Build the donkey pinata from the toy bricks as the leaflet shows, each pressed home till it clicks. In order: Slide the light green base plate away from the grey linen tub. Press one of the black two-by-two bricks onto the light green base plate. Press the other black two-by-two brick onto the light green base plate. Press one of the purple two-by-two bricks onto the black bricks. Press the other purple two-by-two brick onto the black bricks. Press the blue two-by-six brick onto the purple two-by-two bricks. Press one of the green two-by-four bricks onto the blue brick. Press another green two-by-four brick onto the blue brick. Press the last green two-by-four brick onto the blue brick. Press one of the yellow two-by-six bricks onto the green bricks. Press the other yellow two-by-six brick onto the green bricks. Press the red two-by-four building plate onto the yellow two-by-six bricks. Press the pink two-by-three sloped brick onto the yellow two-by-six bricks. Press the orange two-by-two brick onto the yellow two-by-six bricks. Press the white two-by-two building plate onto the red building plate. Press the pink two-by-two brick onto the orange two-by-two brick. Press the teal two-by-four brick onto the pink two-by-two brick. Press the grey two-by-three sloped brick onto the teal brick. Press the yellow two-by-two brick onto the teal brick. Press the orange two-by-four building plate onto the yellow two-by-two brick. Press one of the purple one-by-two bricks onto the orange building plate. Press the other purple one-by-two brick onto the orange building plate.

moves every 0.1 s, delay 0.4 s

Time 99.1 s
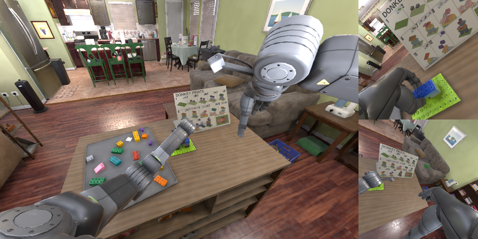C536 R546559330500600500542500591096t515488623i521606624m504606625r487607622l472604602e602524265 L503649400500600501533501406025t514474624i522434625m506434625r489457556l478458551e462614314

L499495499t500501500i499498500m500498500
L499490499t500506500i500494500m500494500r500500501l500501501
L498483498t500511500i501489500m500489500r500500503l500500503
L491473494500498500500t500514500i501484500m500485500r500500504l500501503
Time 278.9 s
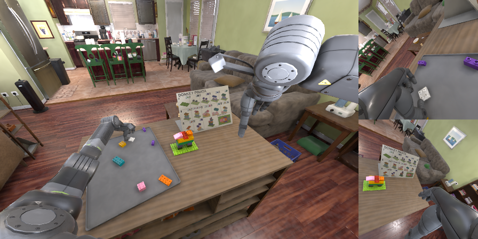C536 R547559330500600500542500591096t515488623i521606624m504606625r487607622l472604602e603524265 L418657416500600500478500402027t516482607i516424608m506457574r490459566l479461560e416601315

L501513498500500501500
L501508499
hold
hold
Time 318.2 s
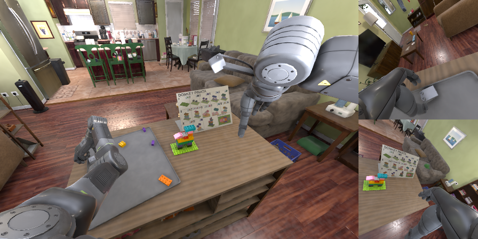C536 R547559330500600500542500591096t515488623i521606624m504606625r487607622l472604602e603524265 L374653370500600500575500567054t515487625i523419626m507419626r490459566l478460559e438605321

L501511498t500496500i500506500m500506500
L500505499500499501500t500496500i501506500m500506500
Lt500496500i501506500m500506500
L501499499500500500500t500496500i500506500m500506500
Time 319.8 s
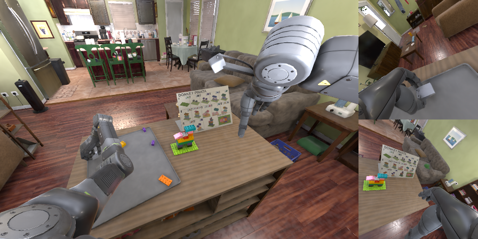C536 R547559330500600500542500591096t515488623i521606624m504606625r487607622l472604602e603524265 L383649372500600500577500563027t515476624i524434625m506434626r490459563l479460557e444606321

L548485510500521500500
L548486510500521500500t501483496r499499497l500500498
L548486510500521500500
L549486510500521500500
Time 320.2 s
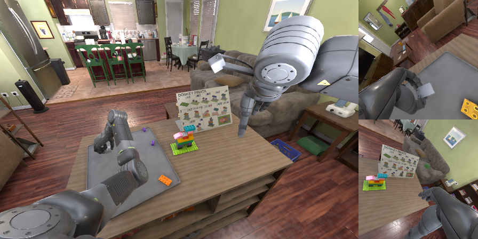C536 R547559330500600500543500591096t515488623i521606624m504606625r487607622l472604602e603524265 L402643377500600500591500540027t515476624i523435625m506434625r491459560l479459554e457611317

L548486510500521500500m500510496r500499499l500499499
L548486510500521500500
L548485510500521500500e513502492
L549485510501521499500t500483496r500498499e504504494
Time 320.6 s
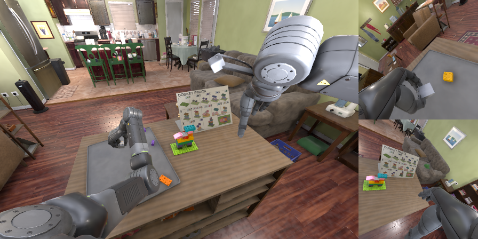C536 R546559330500600500543500591096t515488623i521606624m504606625r487607622l472604602e602524265 L420638381500600500599500513027t515476624i523434625m506434626r490459557l479459552e468614313

L548486509500521499500e500504496
L548486510500521499500e499502499
L548486510500521500500e500500501
L548486510500521500500
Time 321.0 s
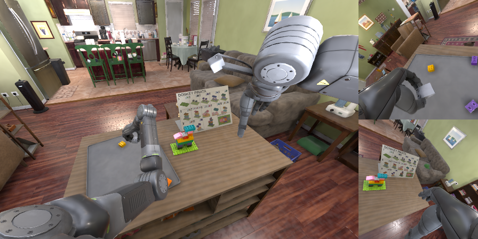C536 R546559330500600500543500591096t515488623i521606624m504606625r487607622l472604602e602524265 L439632386499600500599501484027t515476624i523435625m507434626r490458556l478458551e476614310

L548486510500521500500e505495503
L549485510500522499500e503493505
L547485510501521499500
L547485510501521499500e505490507
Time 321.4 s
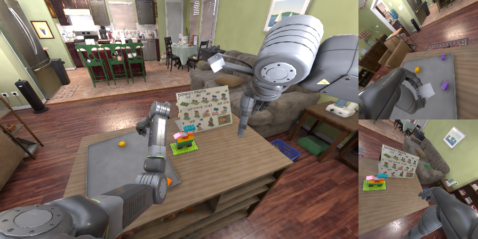C536 R546558330500600500543500591096t515488623i521606624m504606625r487607622l472604602e602523265 L458627390499600500590501457027t514476624i523435625m507434626r490457556l478458551e476615309

L548486510500521499500e504489509
L547486510500521500500e506487509
L547486510500521500500e510486508
L548485510501521499500e506484511
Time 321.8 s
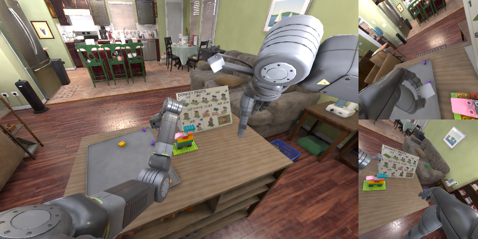C536 R546559330500600500542500591096t515488623i521606624m504606625r487607622l472604602e602524265 L476622395500600500574500433027t514476624i523435625m507434626r490457556l478458551e478613310

L549487509500521499500e506482512
L549490510500517499500e507479512
L547495510500513500500e510477512
L535503507501507500500e507485507
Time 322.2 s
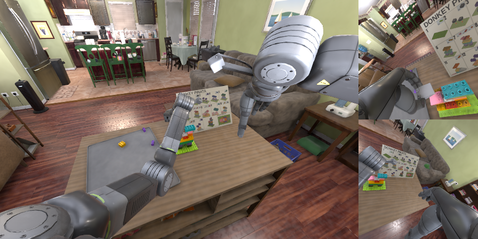C536 R546559330500600500543500591096t515488623i521606624m504606625r487607622l472604602e602524265 L495617399499600500552500415027t514476624i523435625m507434626r490457556l478458551e480608314

L520509503501503499500e502494503
L508509500e499500501
hold
hold
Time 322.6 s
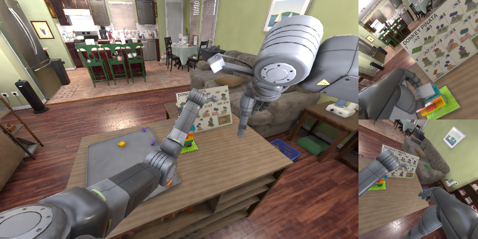C536 R546559330500600500543500591096t515488623i521606624m504606625r487607622l472604602e602524265 L514615403499600500533500405027t514476624i523435625m507434626r490457556l478458551e483600319

L499498499500500500500
hold
L499499500500499500500
L497501502501498499500
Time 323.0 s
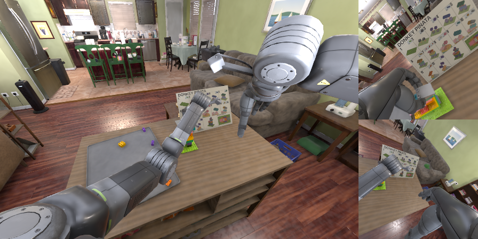C536 R546559329500600500542500591096t515488623i521606624m504606625r487607622l472604602e602523265 L517618404500600500531500405027t514476624i523435625m507434626r490457556l478458551e484598319

L497502502501497498500
L497504501
L499503499
L500503499
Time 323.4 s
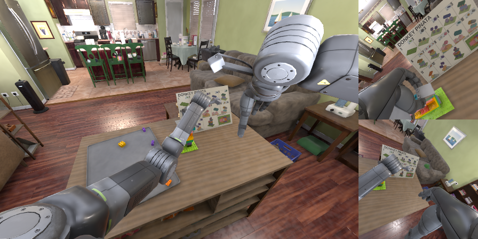C536 R546559329500600500542500591096t515488623i521606624m504606625r487607622l472604602e602524265 L517618404500600500532500405027t514476624i523435625m507434626r490457556l478458551e484598319

L500501499
hold
hold
L500498498
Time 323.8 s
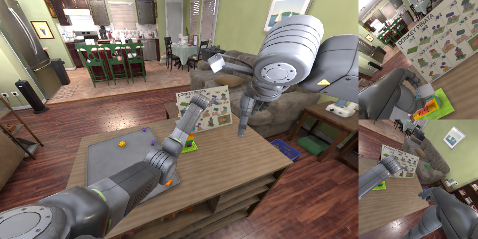C536 R546559329500600500543500591096t515488623i521606624m504606625r487607622l472604602e602523265 L517619405502600501534500406027t514476624i523435625m507434626r490457556l478458551e483599319

L500497498
hold
L500498498
L500499498
L500501498
hold
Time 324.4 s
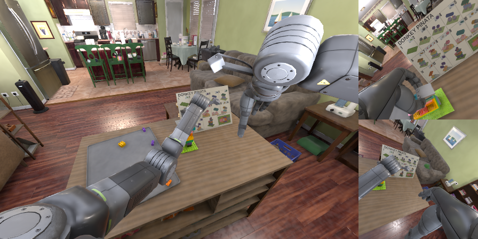C536 R546559330500600500542500591096t515488623i521606624m504606625r487607622l472604602e602524265 L517619405501600501534500406027t514476624i523435625m507434626r490457556l478458551e483599319

hold
hold
L500502499t503472491i499513496m499515494r500501501
L500504499t505458481i498521492m499521490
L499506499t506456480m498522489
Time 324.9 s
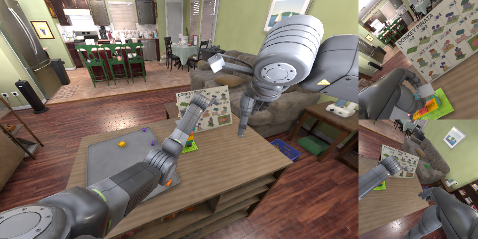C536 R546559329500600500542500591096t515488623i521606624m504606625r487607622l472604602e602524265 L517619405502600501534500406027t514476624i523435625m507434626r490457556l478458551e483599319

L499507499t506456479i496522491m498524488r499499500
L499508499
L499508499t506456479m502524489
L499506499t505461481i496529488m504511495r500500499
Li495531488m504508497
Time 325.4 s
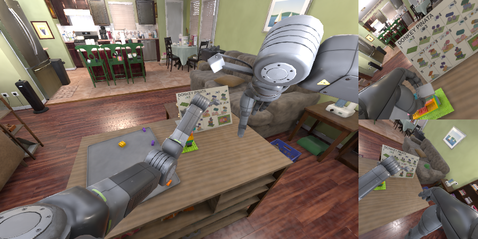C536 R546559330500600500542500591096t515488623i521606624m504606625r487607622l472604602e602524266 L517620405502600502534501406025t514475624i525435625m505435625r490458557l478458551e483600319

L499504499
L499502499
L499500499
L499499499t508460480i483533486m499513494
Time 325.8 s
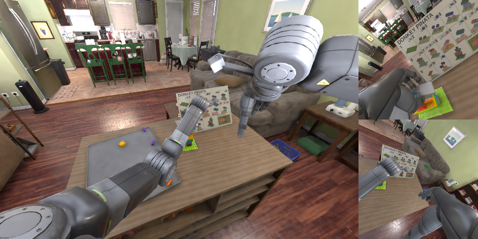C536 R546559330500600500542500591096t515488623i521606624m504606625r487607622l472604602e602524266 L517621405502600502534501406015t515469623i532433625m505446622r490457556l478458551e483600319

hold
Lt509460480i484536484m500514494
L499500498
Lt510461480i489540482
Lt505460479i490541481m499510495
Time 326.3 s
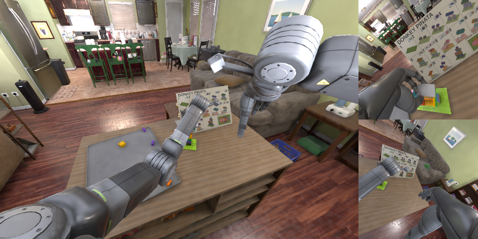C536 R546559330500600500543500591096t515488623i521606624m504606625r487607622l472604602e602524266 L517621405501600501534501406013t513468622i534434625m505445623r490457556l478458551e483600319

Lm499506497
hold
hold
L500500499t500478492i496522494m500503499
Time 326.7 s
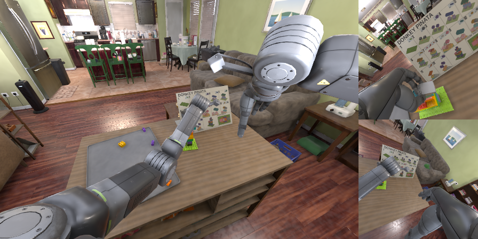C536 R546559330500600500542500591096t515488623i521606624m504606625r487607622l472604602e602524265 L517620405501600501534501406015t520469624i527430627m507448623r490457556l478458551e483600319

L500499499t499500500i500501500m499500500
Lt500501500i500499500m500499500
L500498499t500501500i500498500m500498500
L500497499t500501500i499498500m500497500
L499494499t500502499i499498499m500497500
L497490499t498508500i498496498m500484501r500501504l500502502
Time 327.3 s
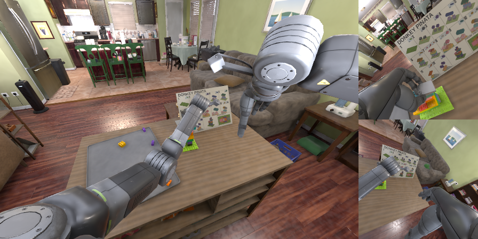C536 R546559330500600500542500591096t515488623i521606624m504606625r487607622l472604602e602524265 L517620405502600501534501406016t519470624i526429627m506449623r490457556l478458551e483600319

L493487499t497512500i499493498m501479502l501503503
L478488499500499500500t497515501i499490499m501477502r500502507l501502505
L461493499500497500500t497510501i499494500r500500504
L448502498500494500500i499499500m500492500r500499503l500500502
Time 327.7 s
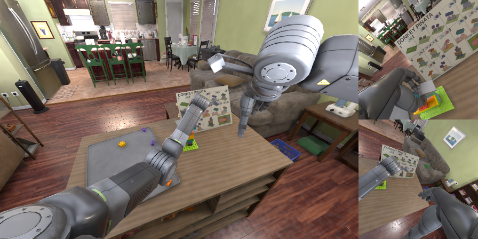C536 R546559330500600500543500591096t515488623i521606624m504606625r487607622l472604602e602524265 L517620405501600501534500406021t519472624i525426627m505446623r490457556l478458551e483599319

L443510498500492500500t499501500i500502500m500497500r500500502l500500502
L442515498500490500500r500500502
L442516498499489501500l500500502
L443516498499489501500r500501501l500500502
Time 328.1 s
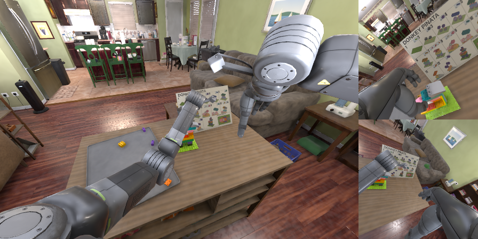C536 R546559329500600500543500591096t515488623i521606624m504606625r487607622l472604602e602523265 L509616405501600501536500407052t516486624i524417625m506422625r490459562l479461556e479601320

L443516498500490501500r500501501
L443517498500490500500
L443517498500489500500r500501501
L443516498500489501500
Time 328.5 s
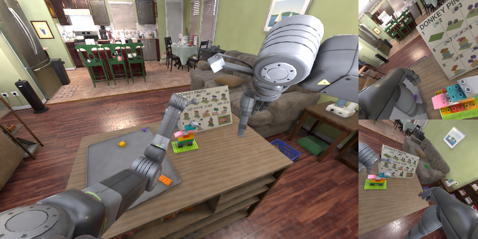C536 R546559330500600500542500591096t515488623i521606624m504606625r487607622l472604602e602524265 L487621404502600501547500412053t515487624i524419625m506419625r490458564l478461558e469609317

L443516498500489501500
L444516498500490501500e472505495
L443517498500489500500e471503495
L443517498500490500500
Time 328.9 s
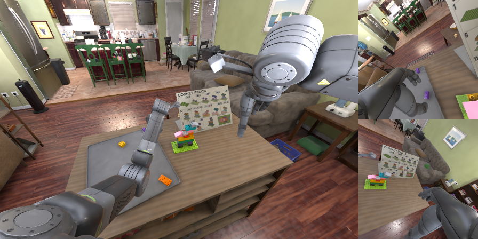C536 R546559330500600500542500591096t515488623i521606624m504606625r487607622l472604602e602524265 L465628404501600501559500419053t515487624i524419625m506419625r490459565l478461559e458614315

L443516498500489500500
L444516498500490501500
L445518498500490501500
L449520498500491501500
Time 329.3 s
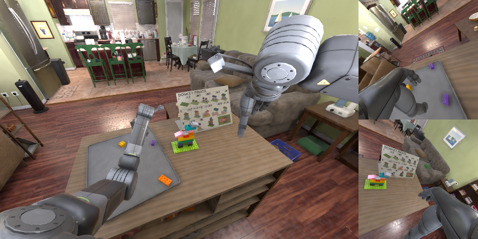C536 R546559330500600500542500591096t515488623i521606624m504606625r487607622l472604602e602524265 L442635403501600500570500428053t515487624i524419625m506419625r490460566l478461559e447616313

L456522498500493500500
L471522498
L484519498
L495511498
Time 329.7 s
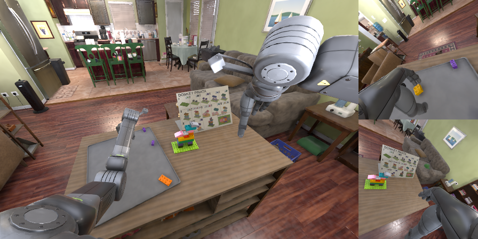C536 R547559330500600500542500591096t515488623i521606624m504606625r487607622l472604602e603524265 L420643403500600500579500439053t515487624i524419625m506419625r490460566l478461559e438616311

hold
hold
hold
hold
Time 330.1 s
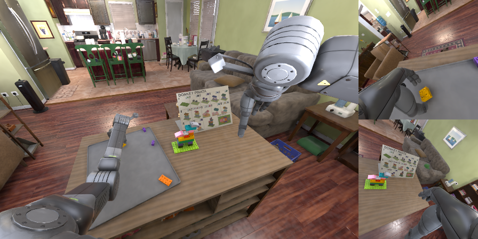C536 R547559330500600500542500591096t515488623i521606624m504606625r487607622l472604602e603524265 L408652403501600500583499444053t515487624i524419625m506419625r490460566l478461559e434616310

L500504499500499501500t500495500i500505500m500505500
L500510499
L501513499i500505500
L501511498500499500500t500496500i500505500m500504500
L501506498t499496500i500505500m500504500
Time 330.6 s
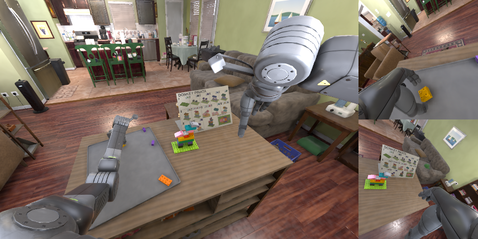C536 R547559330500600500542500591096t515488623i521606624m504606625r487607622l472604602e603524265 L407653403500600500583500444053t515487624i524419625m506419625r490460566l478461559e433616310

Li500505500m500504500
Lt500496500i500505500m500504500
Lt500496500i500505500m500504500
Lt500496500i500505500m500504500
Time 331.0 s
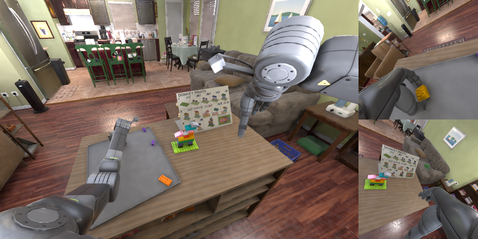C536 R547559330500600500542500591096t515488623i521606624m504606625r487607622l472604602e603524265 L407658403500600500584500445041t516481624i524426625m506426625r490460566l478461559e434616310

L501497499t500495500i500505500m500504500
L502490499t500500499i500501500m500504500
L505481499t500496499i499502499m500501500
L516472499501501500500t501489498i499505499m500503499r500500498l501500499
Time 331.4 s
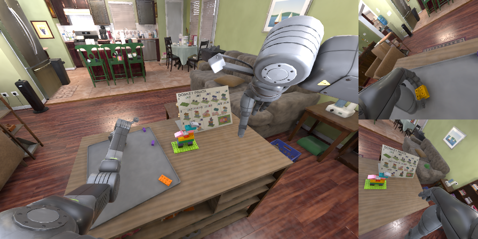C536 R547559330500600500542500591096t515488623i521606624m504606625r487607622l472604602e603524265 L407658402500600500584500445031t515477625i524432626m506431625r490460566l478461559e434616310

L529467499501503500500t502482496i499508498m500505498r500500497l501500497
L542467499500507500500t502482496i499509498m500507497
L549469500500510500500t501482495i499511497m500509497r500500497
L553473500500512500500r500500497l501499498
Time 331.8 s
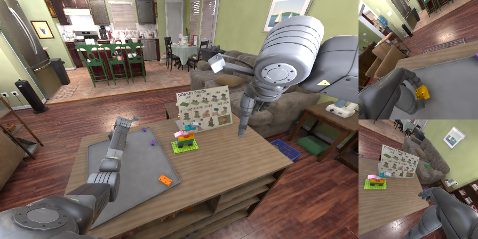C536 R547559330500600500542500591096t515488623i521606624m504606625r487607622l472604602e603524265 L408654402500600500584500445029t515477624i524433625m506432625r490460566l478461559e435616310

L555475500500512500500l501499498
L555476499499512500500r500500497l501499498
L555476499500512500500l500500498
L555476499500513500500t502482496r500499497l500500498e519495507
